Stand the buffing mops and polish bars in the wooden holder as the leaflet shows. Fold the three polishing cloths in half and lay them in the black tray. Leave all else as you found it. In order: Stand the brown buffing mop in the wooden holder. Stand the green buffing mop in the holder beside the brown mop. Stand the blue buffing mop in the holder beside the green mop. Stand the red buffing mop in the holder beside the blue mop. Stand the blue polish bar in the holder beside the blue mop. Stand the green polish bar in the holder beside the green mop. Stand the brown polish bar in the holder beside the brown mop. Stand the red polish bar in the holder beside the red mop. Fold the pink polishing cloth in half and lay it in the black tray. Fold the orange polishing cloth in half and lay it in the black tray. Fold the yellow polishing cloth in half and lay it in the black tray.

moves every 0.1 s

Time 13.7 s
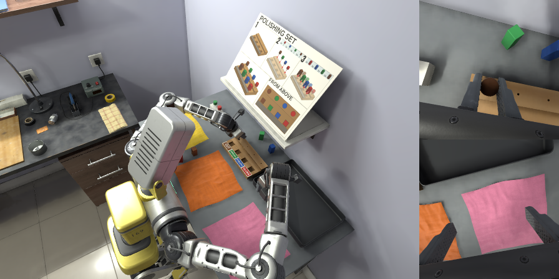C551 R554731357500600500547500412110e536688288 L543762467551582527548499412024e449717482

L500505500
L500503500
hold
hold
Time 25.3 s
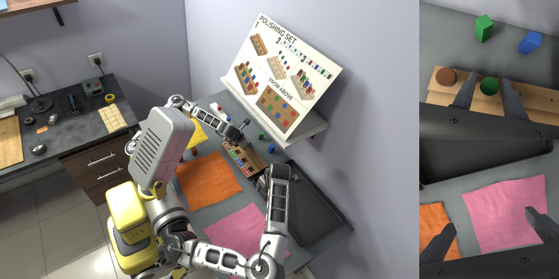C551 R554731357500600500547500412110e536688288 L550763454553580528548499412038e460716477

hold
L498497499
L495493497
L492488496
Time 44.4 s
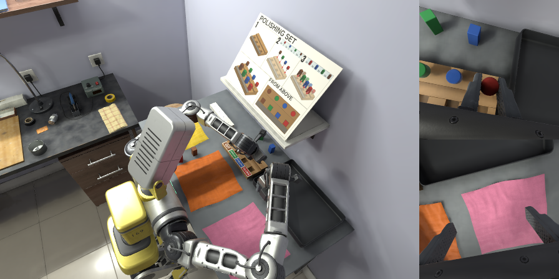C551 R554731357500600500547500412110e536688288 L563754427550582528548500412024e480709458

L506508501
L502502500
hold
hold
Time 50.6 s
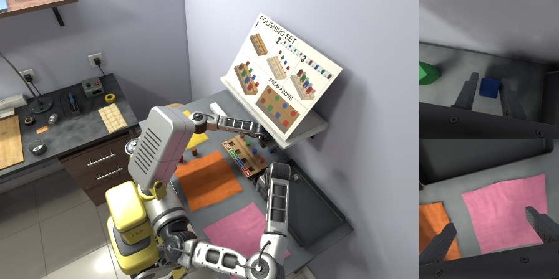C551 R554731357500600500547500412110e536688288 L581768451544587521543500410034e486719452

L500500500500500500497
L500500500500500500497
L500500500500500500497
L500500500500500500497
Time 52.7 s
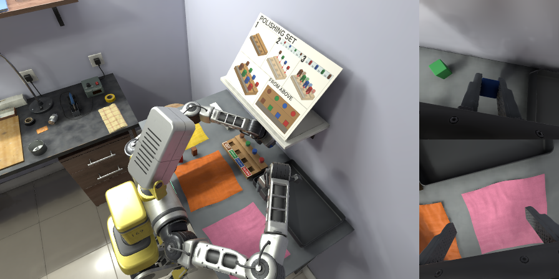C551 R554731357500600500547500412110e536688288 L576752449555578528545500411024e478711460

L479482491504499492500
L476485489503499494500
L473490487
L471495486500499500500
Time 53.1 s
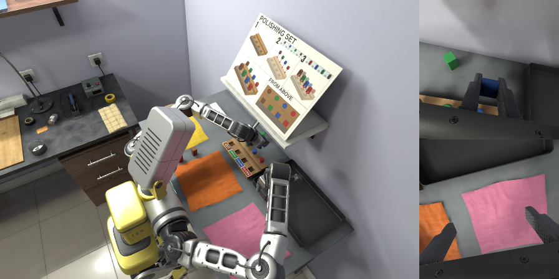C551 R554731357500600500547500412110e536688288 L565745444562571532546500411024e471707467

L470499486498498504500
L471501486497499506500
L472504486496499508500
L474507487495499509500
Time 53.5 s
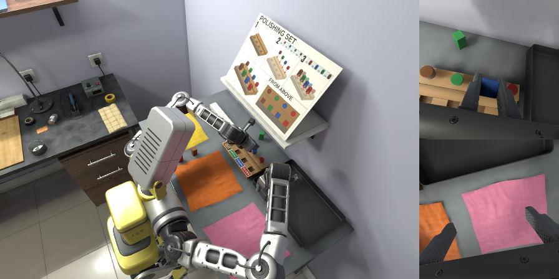C551 R554731357500600500547500412110e536688288 L553746438556577531548500412024e468705469

L478514488495499510500
L482522490495500510500
L489525493495500508500
L494523497497500505500
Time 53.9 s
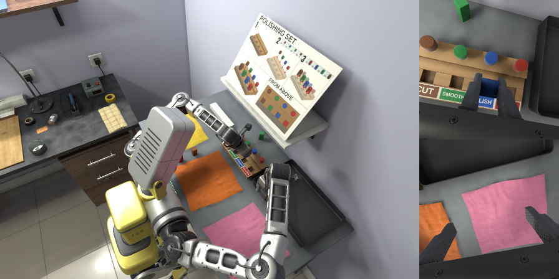C551 R554731357500600500547500412110e536688288 L545753434546585526548500412024e468707470

L498520499498500503500
L499517500499500502500
L500510500
L500504500
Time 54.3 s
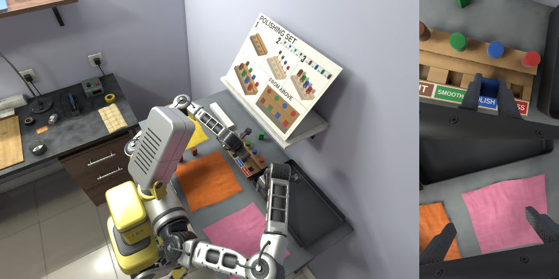C551 R554731357500600500547500412110e536688288 L544761434542587523548500413024e468710470

hold
hold
L500501500
L500503500
L500504500
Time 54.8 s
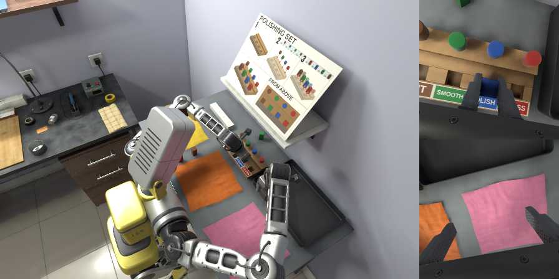C551 R554731357500600500547500412110e536688288 L544762434542587524548500413024e468711470

L500505500
L500506500
L500506500
L500506500
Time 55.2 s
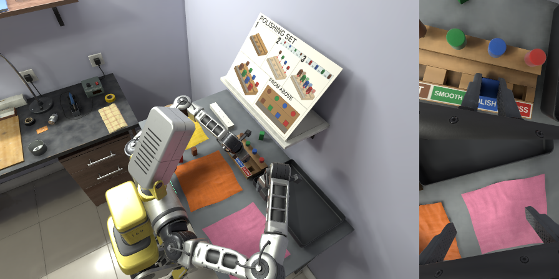C551 R554731357500600500547500412110e536688288 L544764434542587524548500413024e469712470

L500505500
hold
hold
hold
L500500500500500500516
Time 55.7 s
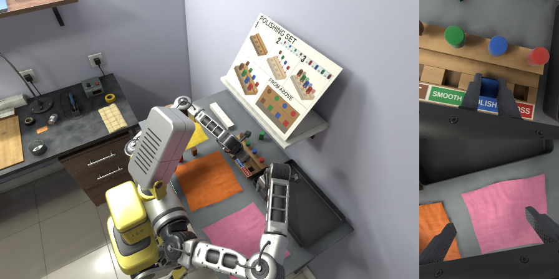C551 R554731357500600500547500412110e536688288 L544766434542587523548500412024e469713470

hold
hold
hold
L500496500
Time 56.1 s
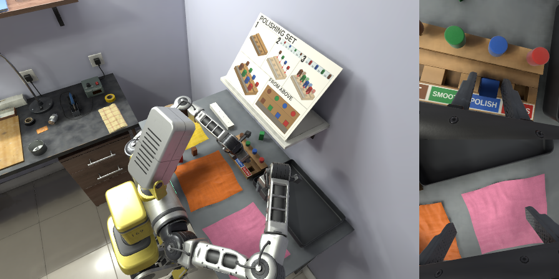C551 R554731357500600500547500412110e536688288 L544766434542587523548500412040e469713470

L499490499
L499484499
L498482499
L498482500
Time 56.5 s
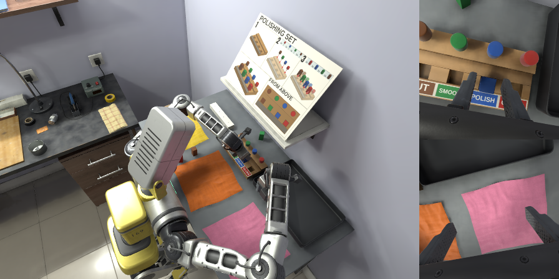C551 R554731357500600500547500412110e536688288 L544759433542587524548500412040e468710470

L499483499
L500487499
L500494500
hold
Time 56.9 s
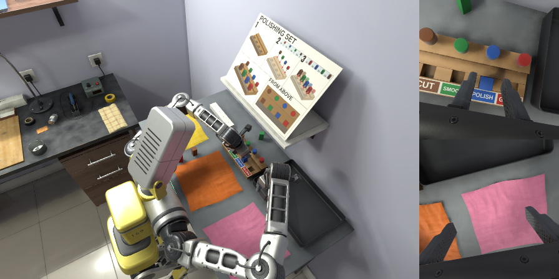C551 R554731357500600500547500412110e536688288 L543754433542587524548500412040e468707470

hold
L503498506501497498500
L507496512502494497500
L510495515503491496500
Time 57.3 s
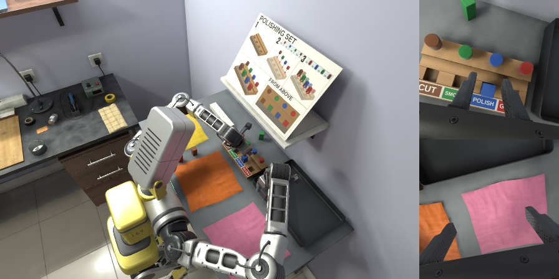C551 R554731357500600500547500412110e536688288 L545753437543586528554500416040e468707470

L511496516503490496503
L511496518503489496500
L511496519503489496500
L512497519503488497500
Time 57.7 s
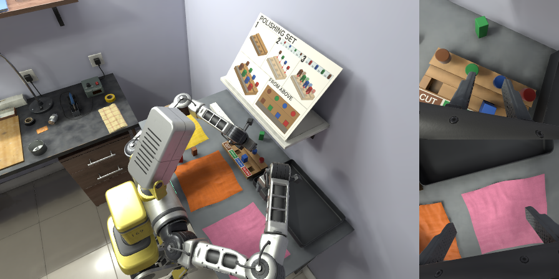C551 R554731357500600500547500412110e536688288 L550752444543582537565500424043e470706468

L513498519502486498500
L512500519502485498500
L511501519502485498500
L511502518501485499500
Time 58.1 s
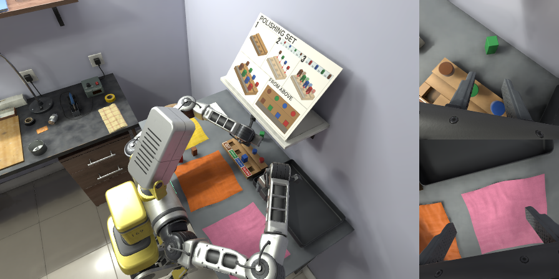C551 R554731357500600500547500412110e536688288 L556752453535580550582500443043e474707464

L511503518501485499500
L513504519501485499500
L514504520500486500500
L517506520498486501500
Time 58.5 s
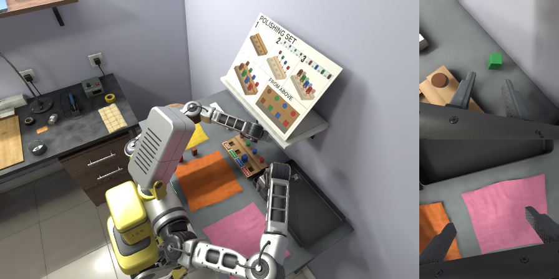C551 R554731357500600500547500412110e536688288 L562753462523580556593500462043e481709457

L520509521497487501500
L519511520497490501500
L514513518497493501500
L509516515497496500500
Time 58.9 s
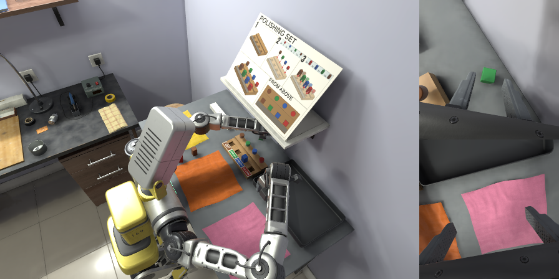C551 R554731357500600500547500412110e536688288 L569759470513583555597500476043e489714445

L506519513498498500500
L503519512
L501518509
L500511506
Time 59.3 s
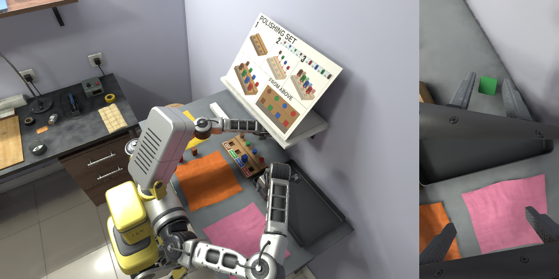C551 R554731357500600500547500412110e536688288 L570767474512583554597500477043e491719442

hold
hold
hold
hold
L500500500500499500497
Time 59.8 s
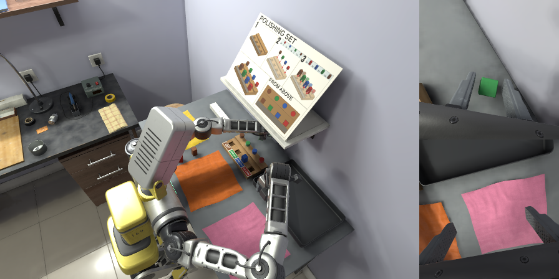C551 R554731357500600500547500412110e536688288 L570767474512583554597500477041e491719443

hold
L500500499500500500497
hold
L500500500500500500497
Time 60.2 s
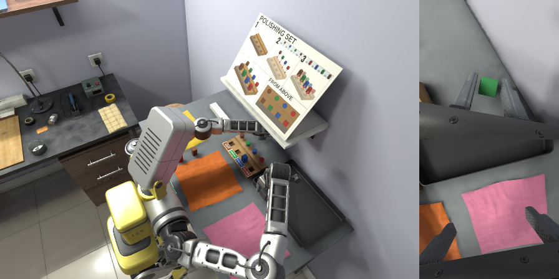C551 R554731357500600500547500412110e536688288 L570767474512583554598500478034e491719442

hold
L500500500500500500497
hold
L500500500500500500497
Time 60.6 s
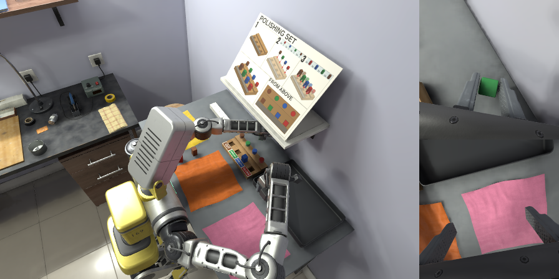C551 R554731357500600500547500412110e536688288 L570767474512583554598500478031e491719442

hold
L500500500500500500497
hold
L500500500500500500497
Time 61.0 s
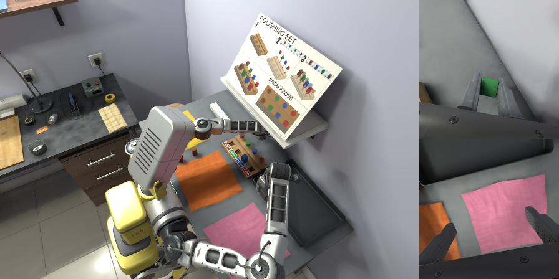C551 R554731357500600500547500412110e536688288 L570767474512583554598500478025e491719442

hold
L500500500500500500497
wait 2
L499492499
L498484498
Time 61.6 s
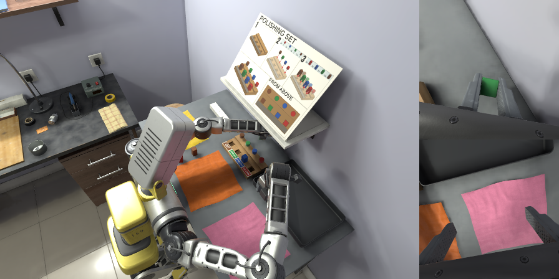C551 R554731357500600500547500412110e536688288 L569765474512583554598500478024e491719442

L497480497501501500500
L497481497502503499500
L496480495505506498500
L494479494508510498500
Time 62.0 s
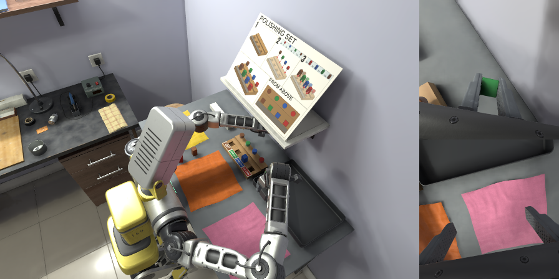C551 R554731357500600500547500412110e536688288 L568756472518580557596500471024e487713448

L492480492509513497500
L491482490509514497500
L489484488507514497500
L487485486505514497500
